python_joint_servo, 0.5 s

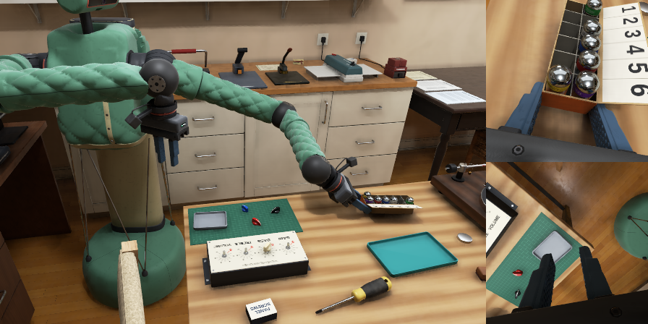R joints 100 -5 -86 85 -81 94 -60, 631 350 249, 0 -1 -100, -48 -88 1, 29. L joints -22 66 24 102 15 -91 86, 540 935 20, 5 80 -60, 100 -6 0, 51. Torso joints 582. Camera 1414 499 677, -87 5 -49, 5 100 0
right.servo_j([1.738, -0.093, -1.497, 1.490, -1.415, 1.641, -1.046])
right.gripper.move(0.029)
left.servo_j([-0.391, 1.152, 0.426, 1.783, 0.265, -1.585, 1.493])
left.gripper.move(0.051)
torso.move(0.582)

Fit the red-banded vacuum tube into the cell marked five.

right.servo_j([1.737, -0.094, -1.498, 1.489, -1.415, 1.641, -1.047])
left.servo_j([-0.389, 1.151, 0.417, 1.779, 0.258, -1.581, 1.498])
left.gripper.move(0.074)
